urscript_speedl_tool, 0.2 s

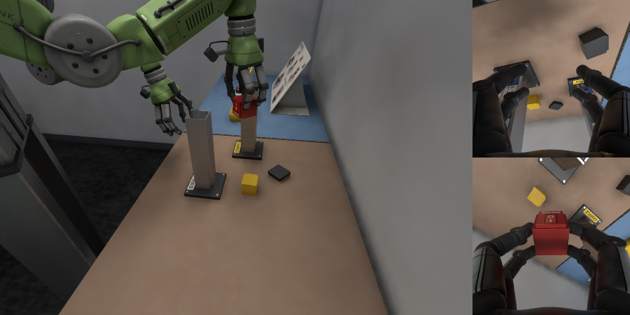R 23 221 544, 8 100 2, -50 2 86, 38, tips 18 -27 145, 18 27 146, -18 27 145, -18 -27 146. L -181 346 646, 32 95 -5, 38 -8 92, 64, tips 18 40 147, 18 -40 147, -18 -40 146, -18 40 147. Base. Camera 492, 0 60 80, 100 1 0

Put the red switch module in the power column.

speedl(in_tool([0.204, 0.103, -0.125, 0.14, -0.08, 1.66]), a=5) # right
rq_move(208) # right
set_thumb([0.000, 0.000, 0.000]) # right
set_index([0.000, 0.000, 0.000]) # right
set_middle([0.000, 0.000, 0.000]) # right
set_ring([0.000, 0.000, 0.000]) # right
speedl(in_tool([0.000, 0.000, 0.000, 0.00, 0.00, 0.00]), a=5) # left
rq_move(124) # left
set_thumb([0.000, 0.000, 0.000]) # left
set_index([0.000, 0.000, 0.000]) # left
set_middle([0.000, 0.000, 0.000]) # left
set_ring([0.000, 0.000, 0.000]) # left
set_base([0.000, 0.000, 0.00])
